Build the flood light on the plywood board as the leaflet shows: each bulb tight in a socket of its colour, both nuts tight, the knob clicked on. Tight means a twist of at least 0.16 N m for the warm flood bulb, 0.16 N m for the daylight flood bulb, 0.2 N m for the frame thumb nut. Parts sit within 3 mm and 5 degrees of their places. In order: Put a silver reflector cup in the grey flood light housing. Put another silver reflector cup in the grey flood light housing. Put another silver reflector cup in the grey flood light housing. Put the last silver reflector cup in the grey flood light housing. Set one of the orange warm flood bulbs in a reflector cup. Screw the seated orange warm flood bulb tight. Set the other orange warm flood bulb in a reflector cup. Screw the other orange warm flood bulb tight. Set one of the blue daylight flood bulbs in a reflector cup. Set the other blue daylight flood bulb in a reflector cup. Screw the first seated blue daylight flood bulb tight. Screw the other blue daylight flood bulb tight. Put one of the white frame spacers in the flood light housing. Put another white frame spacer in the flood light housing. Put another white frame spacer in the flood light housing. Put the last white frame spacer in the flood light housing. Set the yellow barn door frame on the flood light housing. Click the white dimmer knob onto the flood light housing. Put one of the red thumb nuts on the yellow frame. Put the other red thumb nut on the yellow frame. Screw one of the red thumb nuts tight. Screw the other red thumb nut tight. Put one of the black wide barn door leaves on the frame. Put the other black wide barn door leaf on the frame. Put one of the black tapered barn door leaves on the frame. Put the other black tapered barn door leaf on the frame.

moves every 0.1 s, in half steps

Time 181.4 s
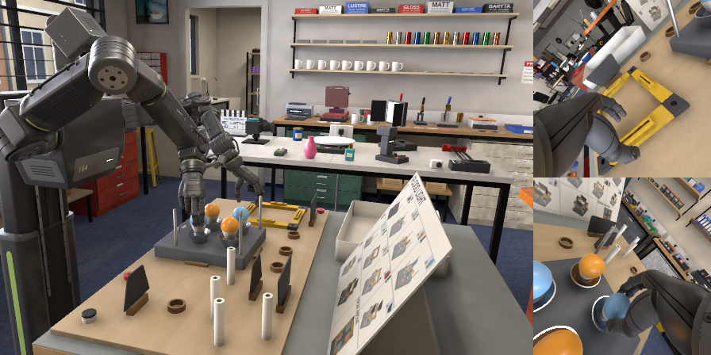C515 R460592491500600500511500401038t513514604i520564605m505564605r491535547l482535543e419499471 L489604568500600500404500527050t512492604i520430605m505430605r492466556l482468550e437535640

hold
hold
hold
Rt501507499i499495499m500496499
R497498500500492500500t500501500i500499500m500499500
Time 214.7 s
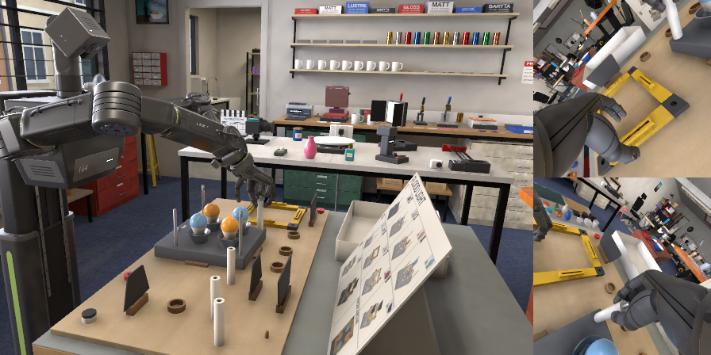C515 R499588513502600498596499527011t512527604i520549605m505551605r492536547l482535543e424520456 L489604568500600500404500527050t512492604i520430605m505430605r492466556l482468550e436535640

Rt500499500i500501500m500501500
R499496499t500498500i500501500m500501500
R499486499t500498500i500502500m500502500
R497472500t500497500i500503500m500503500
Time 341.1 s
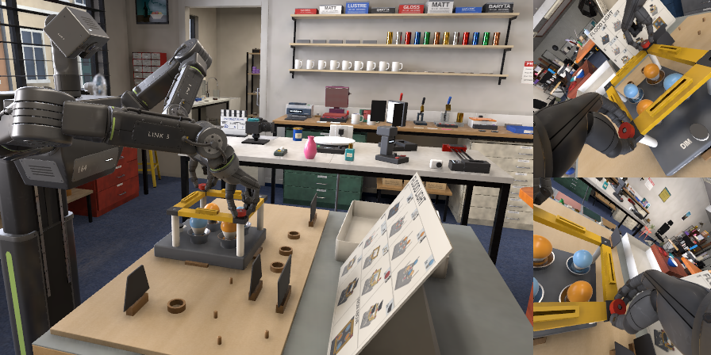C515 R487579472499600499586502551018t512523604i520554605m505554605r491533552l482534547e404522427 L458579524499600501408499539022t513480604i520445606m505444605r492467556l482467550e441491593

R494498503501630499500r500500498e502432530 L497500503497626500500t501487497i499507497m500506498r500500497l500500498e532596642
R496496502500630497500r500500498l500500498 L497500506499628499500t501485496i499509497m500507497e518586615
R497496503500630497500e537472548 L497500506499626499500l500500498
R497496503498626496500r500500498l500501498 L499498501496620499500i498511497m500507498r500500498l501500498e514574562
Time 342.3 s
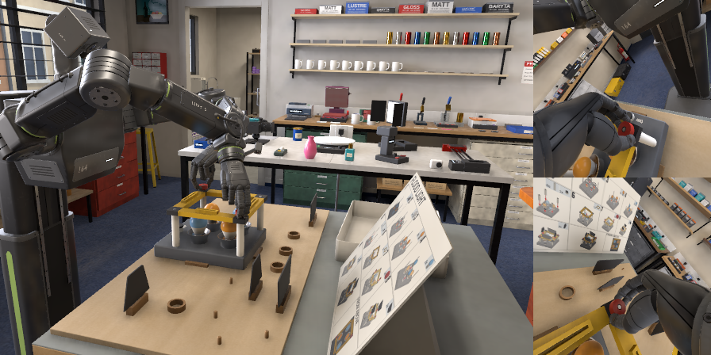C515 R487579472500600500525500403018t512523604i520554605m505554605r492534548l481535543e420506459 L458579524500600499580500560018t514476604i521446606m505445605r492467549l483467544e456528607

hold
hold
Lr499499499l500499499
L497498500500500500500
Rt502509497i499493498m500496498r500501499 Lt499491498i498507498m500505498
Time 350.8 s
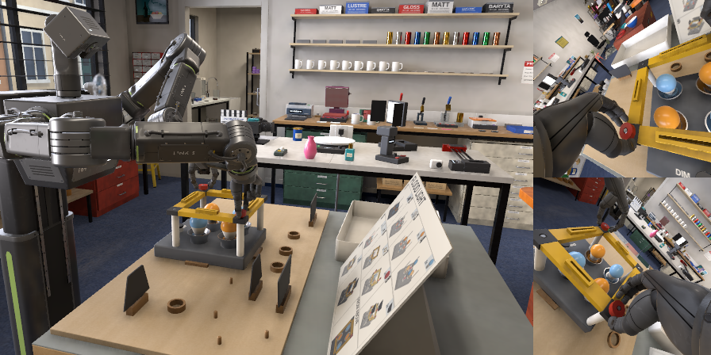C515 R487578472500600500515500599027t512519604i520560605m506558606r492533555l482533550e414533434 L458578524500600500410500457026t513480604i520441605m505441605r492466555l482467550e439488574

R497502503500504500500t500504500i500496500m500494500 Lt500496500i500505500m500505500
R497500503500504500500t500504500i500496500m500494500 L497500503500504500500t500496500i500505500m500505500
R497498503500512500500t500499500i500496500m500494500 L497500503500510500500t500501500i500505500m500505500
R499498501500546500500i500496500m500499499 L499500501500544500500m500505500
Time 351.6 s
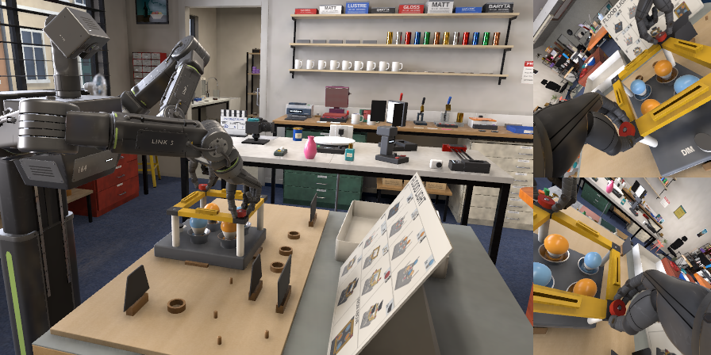C515 R487579472499600498575502566021t512522604i521554606m506556606r492533555l482533550e405526427 L458579524500600501402500522019t513476604i520445606m505445605r492466554l482467549e440489588

R496498502503630497500t502516496i498494498m499489497r500500497l500500498e482400522 L499498501497626500500t501485496i499510497m500508497l501500498e538582647
R496498502501630499500e501432528 L499498501499626501500t501486496r500500498l500500498e529588636
R496498502500630497500i499494498r500500498l501500498 L497500503500628500500r500500498l500500498e518582613
R497496500500630497500t501512497m500490496r500500498l501501498 L497500503499624499500r500500498l500500498
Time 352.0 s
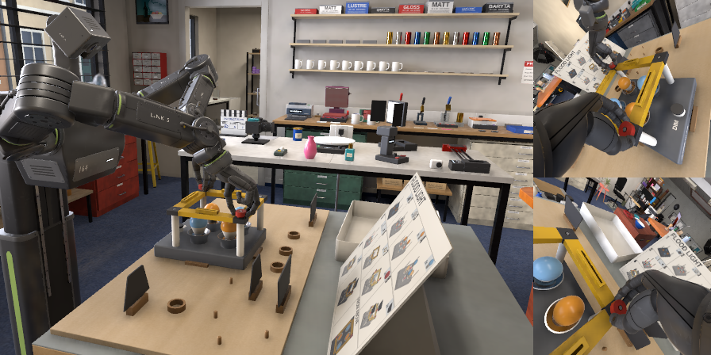C515 R487579472498600500600502498018t513524604i520554605m505555606r492533552l482533547e404513430 L458579524499600502442498581018t513476604i520445606m506446605r492466551l482467546e445502610

R497496500498626496500r500500498 L497498500496620499500e515576560
R497496500497624497500r500500498l500500498 L499498501494618500500m499508497r500500498l500499498e527606547
R497498500497628497500e564484590 L499498501496622502500
R496498502497632500500t500512496r500500498l500500498e565478612 L499498501497626503500
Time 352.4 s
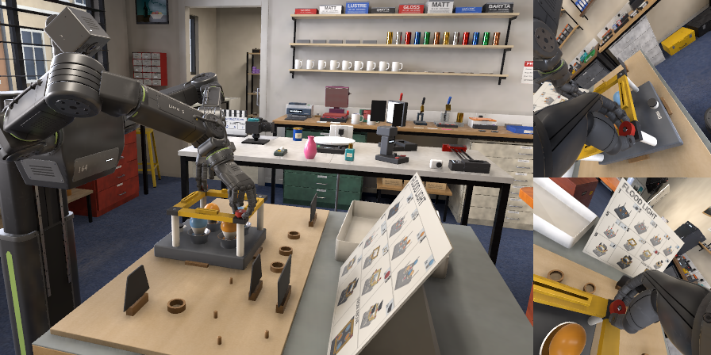C515 R488579472500600501580501440019t513523604i520554605m505555606r492533550l482533545e411508442 L458579524501600501498499600018t513476604i520445606m505446605r492466549l482466545e448516618

R496498502497634500500e564482625 L497498500497630503500i498511497r499499498l500499499
R496496502497608500500e550490607 L496498502497632503500
R494496503497566500500 L496498502497632503500e538546415
R494496503t499513496r500501499l500501499 L494498500499606504500
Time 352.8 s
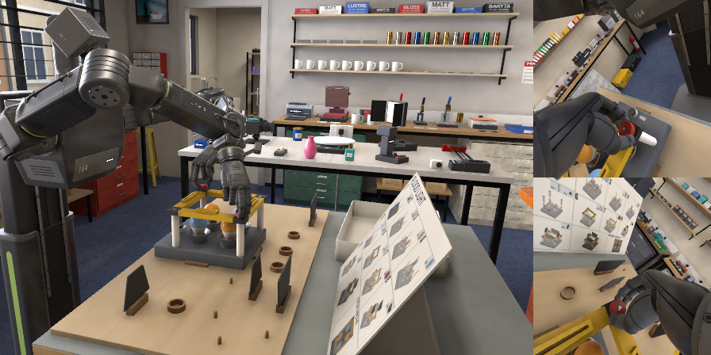C515 R488579472500600501526500404019t513523604i520554605m505554606r492533549l482534544e419506458 L459579524501600500572500569018t513475604i520444606m505446605r491465548l482466544e454527611

L494498500500566503500
Rt499511497i499495498
Rt499513496i499494498r500501499l500501499 Lt501489497i499510497m500506498r500499499l500499499
Rt499512497 Lt501491497i499509497m500505498
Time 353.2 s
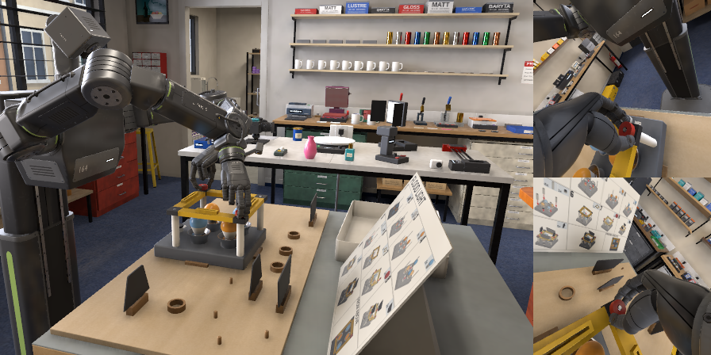C515 R487579472500600500525500403019t513523604i520554605m505555606r492535548l482535543e420506459 L458579524500600500585500553018t513476604i520445606m505446605r491465547l482465543e456529604

Lt501489497
Rt499509498i499496499m500493497 Lt501492498i499507498m500504499
Rt500503499i500499499m500498499 L497498503500498500500t500497500i500502500m500501500
R496494502500488500500t500499500i500501500m500501500 L497496503500488500500t500501500i500499500m500499500
R496490502500450500500i500501500m500501500 L497490503500454500500t500501500i500498500m500499500e488484533
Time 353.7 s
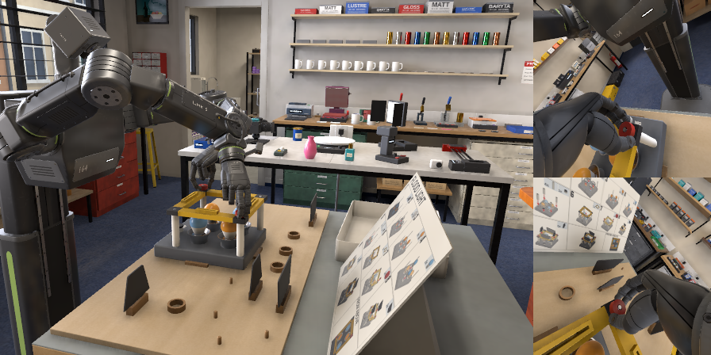C515 R487579472500600500526500403021t513523604i520555605m506556606r492535547l482535543e420505459 L458579524500600500584501554020t513477605i521444606m505445606r491464547l482465543e456529605

R497484500500408500500t500498500i500502500m500501500 L496486502501418499500t500502500i500498500m500498500e479474555
R496488502500380500500t500498500i500502500m500502500e446496406 L496486502500392500500t500502500i500498500m500498500e470460568
R496492502500368500500t500494500i500505500m500507500r500500502l500500501e442530380 L497490500500382500500t500506500i499493500m500494500r500500501l500501502e464450565
R497496500500364500500i500505500m500506499l500498504e441550379 L499496499499380501500t500505500i499494500m500494499r500503503l500501503e462434549
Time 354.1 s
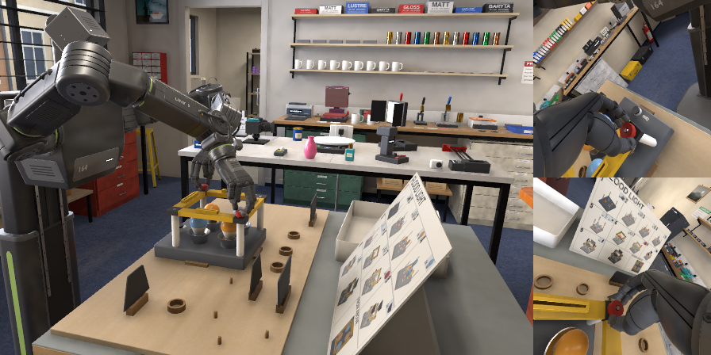C515 R487577472499600500568500427025t513520604i520557605m506558606r492535547l482535543e412504446 L458578525501600501553499585025t512479605i521442606m505442606r491464547l482465543e452523615

R499498499501364499500t499497500r500499505l500499503 L500498497497380500500i499496500m500495499r500502505l501502505
R497498497501368499500r500499503l501498504 L497496497497382500500m500498500r500501503l500501502
R497498497503370497500l500500503 L492496500497386500500i500501499m501500500r500500502l501502503e471422490
R497498497503370497500i500501500m500499500r500500502 L492500500497388500500r500499503l501501502
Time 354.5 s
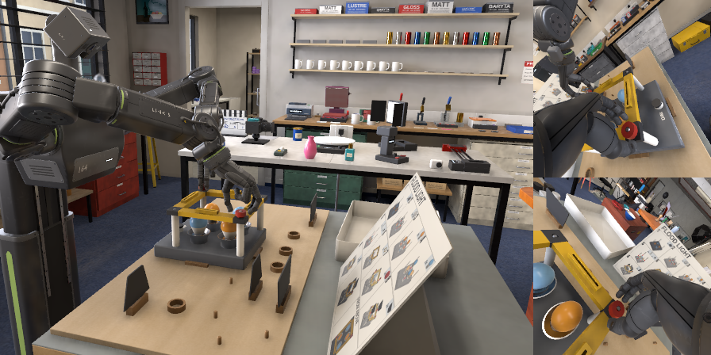C515 R487577472498600499600502503033t512517604i520561605m506563605r492534552l482533547e404513431 L458578525500600502480498598034t512484605i520437606m505437605r491466551l482467547e446509617

R500496497503368497500l500500501 L496502499496388499500m500501500l501501503
R503498497503366497500l500500501 L500502497496416496500r500499503
R501498499504364498500r500500503l501499502 L503500497496450496500r500500502
R500502500504362498500r500500502l500500501e558574535
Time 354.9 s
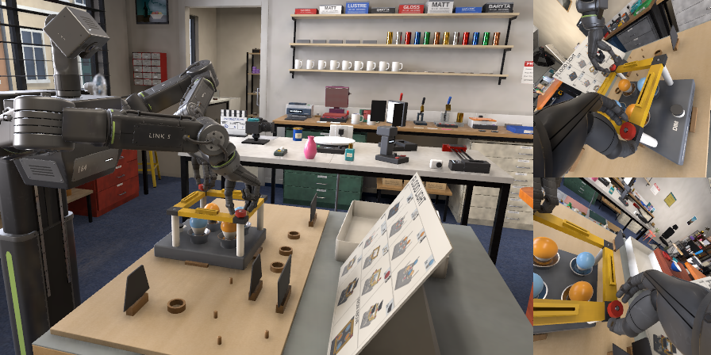C515 R487577471499600498571503571033t512517604i520562605m506562605r492534554l482533549e405526426 L458578524500600500434500576033t512484605i520438605m505438605r492466555l482468550e446506613

R497504503507366498500 L499498501
R497504506506402497500e559530555
R496502507504444498500
Rl501499501
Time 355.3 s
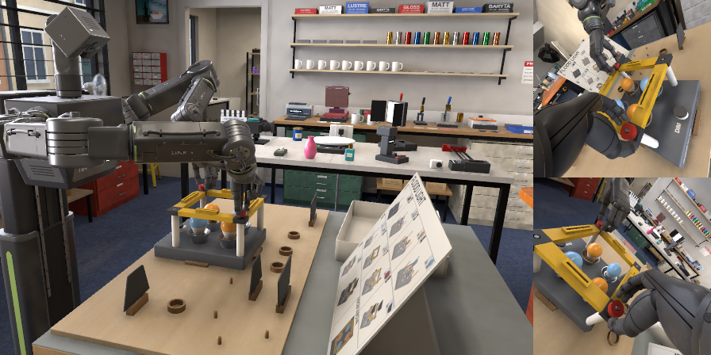C515 R488578472500600500517500598033t512517604i520562605m506562605r492534555l482533550e413533434 L458578524501600499432501574033t512484605i520438605m505438605r492466555l482468550e446506612

hold
hold
hold
L499500501
hold
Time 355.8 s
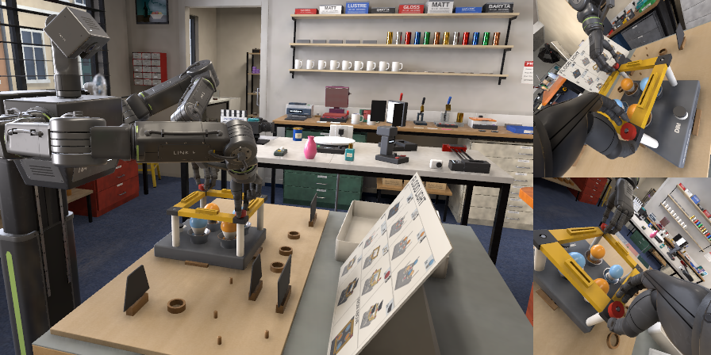C515 R487578472500600500515500599033t512517604i520562605m506562605r492534555l483532550e414533434 L458578524501600500433501574033t512484605i520438605m505438605r492466555l482468550e446506612

R499500499 L496502502501500501500
hold
hold
hold
hold
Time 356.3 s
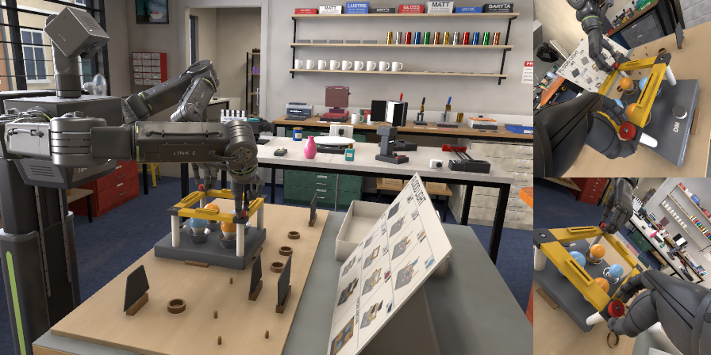C515 R487578472500600500515500599033t512517604i520562605m506562605r492534555l483532550e414533434 L458578524500600500433500574033t512484605i520438605m505438605r492466555l482468550e446506612

R497500500500502500500t500504500i500496500m500495500
R497502500 L499498501
R497502500500504500500t500504500i500496500m500495500
R497500500500504500500t500503500i500496500m500495500
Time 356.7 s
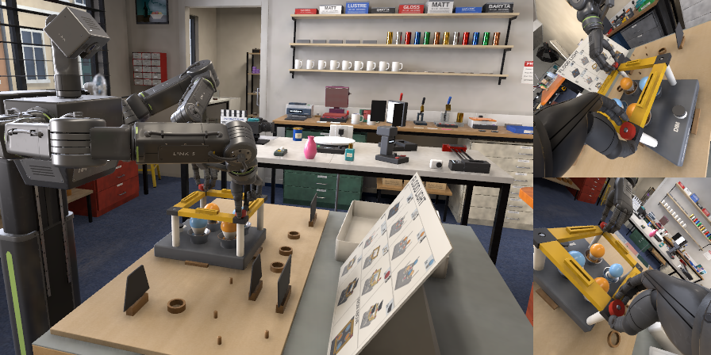C515 R487579472500600500516500599025t512520604i520559605m506557605r492534555l483532550e414533434 L458578524500600500433500574033t512484605i520438605m505438605r492466555l482468550e446506612

R497500500500504500500t500503500i500496500m500495500
R497498500500512500500t500503500i500496500m500495500
R497500500500546500500t500499500i500496500m500500499
R497500500500586500500t500499500i499500500m500498499e449468455
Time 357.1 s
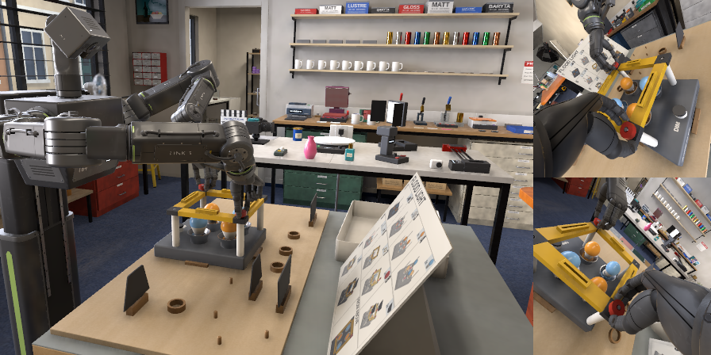C515 R488579472500600500530501595022t512521604i521555605m506555605r492534555l483532550e412533432 L458578525500600500433500574033t512484605i520438605m505438605r492466555l482468550e446506612

R497500500499616499500t501506499i499499500m499496499l500500499
R494498500501630499500t501512497i499496498m499493498r499500498l500500498
R494496500503632497500t502515496i499493498m499491497
R496496502503630497500i499492498r500500497l501500498
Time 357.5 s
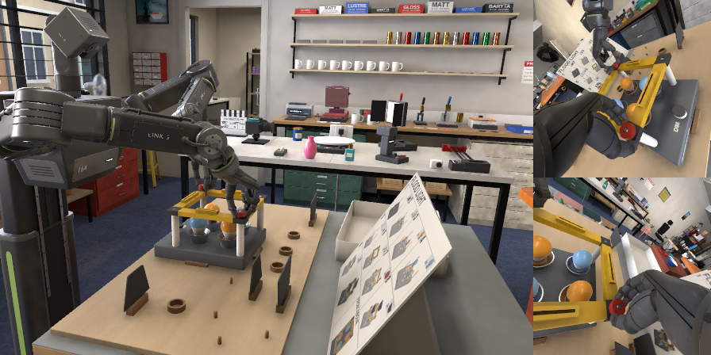C515 R487579471499600499586501551019t512524604i520555605m505554605r491534553l482532549e403522427 L458578524500600500433500574033t512484605i520438605m505438605r492466555l482468550e446506612

R494496503501630499500i498492498m500491497l501500498e502432530
R496496502500630497500r500500498
R497496503498634496500r500500498l500500498
R497496503498636496500m500491496r500500498l500500498
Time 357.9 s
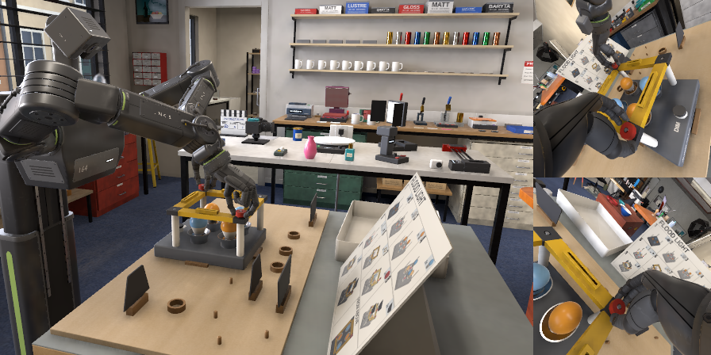C515 R487579471498600501599502488018t512524604i520556605m505554606r492534551l483533547e405512432 L458578524500600500433500574033t512484605i520438605m505438605r492466555l482468550e446506612

R497496503497636497500e564474587
R497496503497636497500i499491498r500500498l500500498e569478602
R497496503496636499500e568472624
R499496501496632499500e562482627
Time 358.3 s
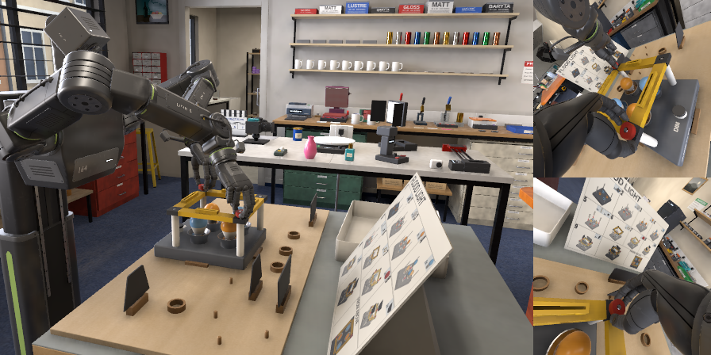C515 R487579471500600501555501416018t511523604i520555605m505553605r492534549l482533544e415507447 L458578524500600500433500574033t512484605i520438605m505438605r492466555l482468550e446506612

R497496503497596500500m500493497r500501498l500501499
R499494504497554500500
R499496501
hold
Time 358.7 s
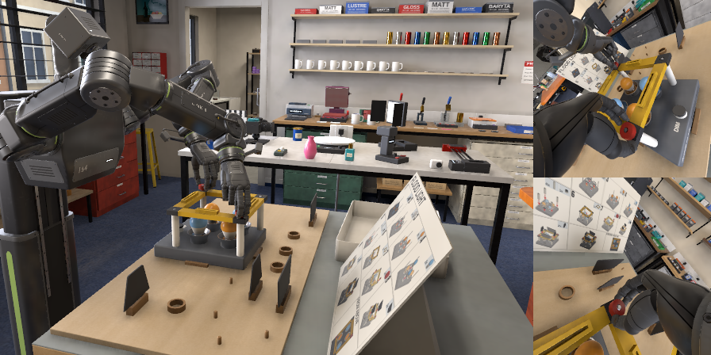C515 R487579471500600500525500403017t509524604i520554605m505553605r492534548l482534544e420506459 L458578524500600500433500574033t512484605i520438605m505438605r492466555l482468550e446506612

Rt507513497r499501499l500501499
hold
Rt504507499i499496499m500496499r500501500 L497500500t500495500i500504500m500505500
Rt500501500i500499500m500499500r501499501l500499501 L497504500500502500500t500489500i500510500m500511500
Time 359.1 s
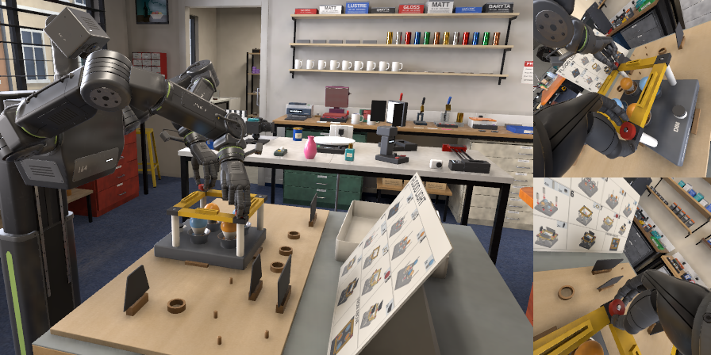C515 R487579472500600500525500403018t510523604i520554605m505553605r492535547l482534543e420506459 L458578524500600500433500574029t513482605i520440605m505440605r492466555l482468550e446506612

R499494501500482500500t500499500i500501500m500501500l500499501 Lt500493500i500507500m500507500
R499488501500450500500t500499500i500502500m500502500r500499500e476480473 L499504501500504500500t501490498m500504499
R497484500500418500500t500498499m500502499e460472449 L499502501500504500500t502478492i499509497m500509495r500500498l500499498
R496488502500400500500t500497500i500502500m500502500e452484428 L497500500499506499500t504466484i498515494m499515492l501500498
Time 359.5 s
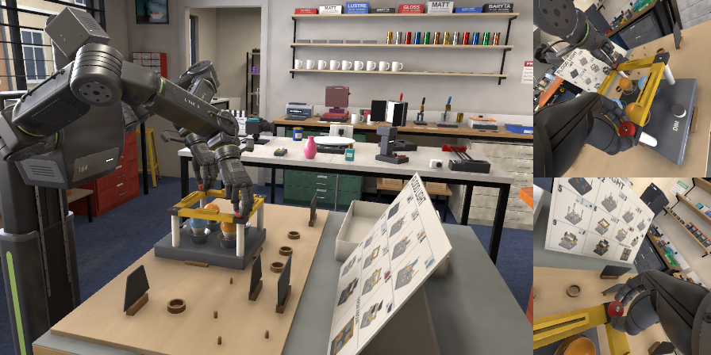C515 R488577472500600499552500415023t509521604i520556606m505556605r492534548l482533544e417504455 L458579525500600500434500575018t513475604i520444605m505445605r492466554l482467549e446506612

R496496502501392499500t501494500i500506500m500507500r500500502l501500501e451522400 Lt504466483i497517493m499516492r500500498
R497504500503390500500t502496501m500506500r500501504l501499503e452546393 L499500499500504500500t505466483i497519493m499517493r500500498l501500498
R497506497501406499500t503497501r500500504 L499500499500514500500r500500498
R497504497501440499500l500500504 L499500499501534501500m501516493r500500498l500500498
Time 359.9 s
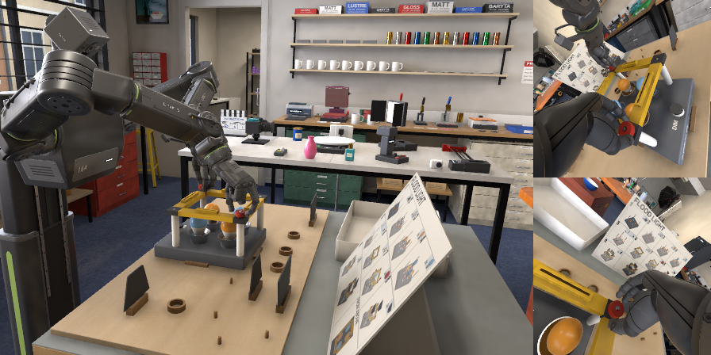C515 R487578472500600500591500458033t511516605i520562606m505562605r492534551l482533546e409508440 L458579525500600500438500579016t512475604i520445605m502448604r492466552l483467547e446507613

Rr499500502 L499500501500554500500r500500498l500500498
L499500501500566500500
R497498500500498500500r500500502l500500502 L497500500499570499500t505466482r500500498l500500498e505532521
L497500500500572500500
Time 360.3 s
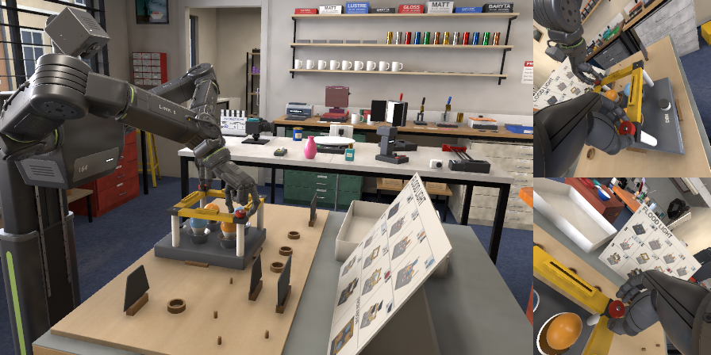C515 R487578472500600500594500465034t512516605i520562606m505562605r492534553l482533549e408509436 L458579525500600501470499596016t513474604i520445605m504447604r492466550l482467545e446508616

Rr500500502 L496500499500572500500
L496500499500574500500r500499498l500499499
L496500499497574500500
Rr500499501 L496500499497574500500
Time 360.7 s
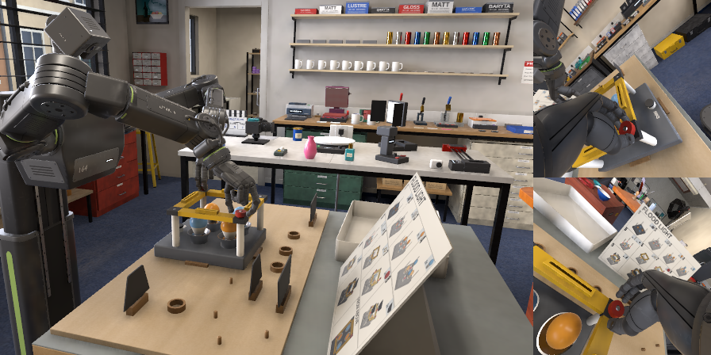C515 R487578472500600500594500465034t512516605i520562606m505562605r492534555l482533550e407509436 L459579525501600500512500599016t514474604i520445605m504447604r492465548l482466543e449518618

L496500499499572501500
L494500500499572501500t503467483m501514493r499499499l500499500e523542472
L494500500499574501500
L494500500500574500500
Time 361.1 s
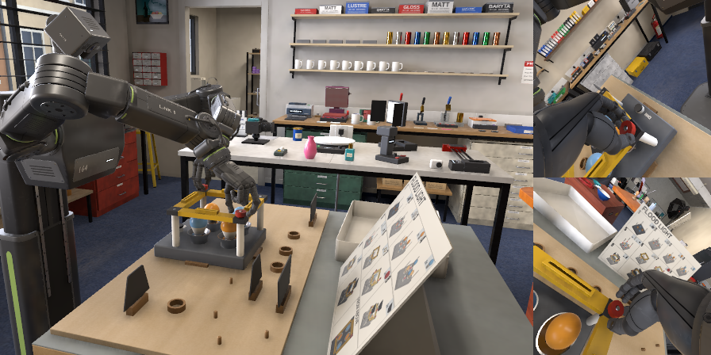C515 R487578472500600500594500465034t512516605i520562606m505562605r492533555l482533550e407509436 L459579524500600499546500589016t514474604i520445605m506447605r491465547l482466543e452525615

L493500502500574500500e522518447
L493500502501572501500t501468484m498513494r500499500l500499499
L492500503501564501500
L492500503500546500500
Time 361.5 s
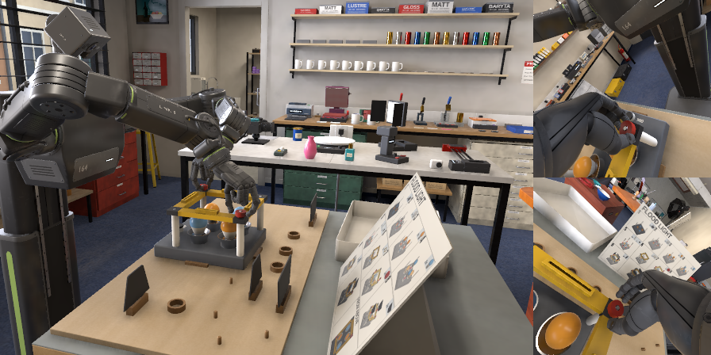C515 R487578471500600500594500465034t512516605i520562606m505562605r492533555l482533550e407509436 L459579524500600499579501561016t514474604i520444605m504448604r491464547l481465542e456528607

L494500503501528499500
hold
hold
hold
